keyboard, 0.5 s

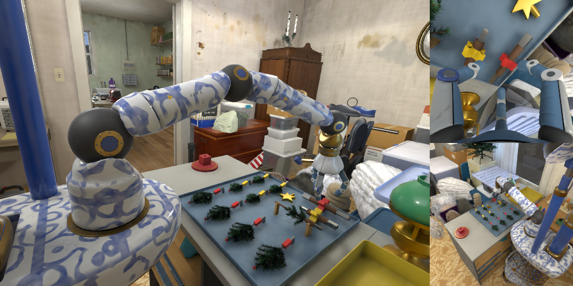R 398 355 650, 16 98 13, 74 -20 64, 66, tips 0 -41 147, 35 20 147, -35 20 147. Base. Camera 456, 1 29 96, 100 -5 0

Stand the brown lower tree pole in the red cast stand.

> d12 f11 w13 i1 e4 l1
